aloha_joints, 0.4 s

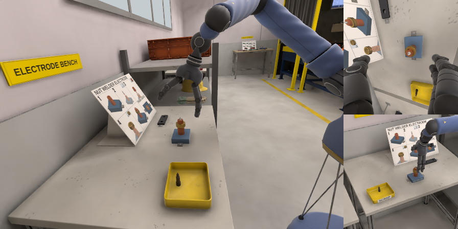R joints 139 25 -126 103 -62 18 -1, 843 -121 171, 38 0 -93, -90 24 -36, 152, tips 0 -92 176, 15 91 178, -15 91 178. Torso joints 454. Base. Camera 813 608 425, 8 -92 -38, -100 -6 -8
[2.419, 0.436, -2.198, 1.795, -1.076, 0.313, -0.022, 1.00, 0.000, -0.092, 0.176, 0.015, 0.091, 0.178, -0.015, 0.091, 0.178, 0.454, 0.000, 0.000, 0.000]

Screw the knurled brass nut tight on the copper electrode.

[2.452, 0.458, -2.199, 1.872, -1.042, 0.162, -0.526, 1.00, 0.000, -0.092, 0.176, 0.015, 0.090, 0.178, -0.015, 0.090, 0.178, 0.454, 0.000, 0.000, 0.000]
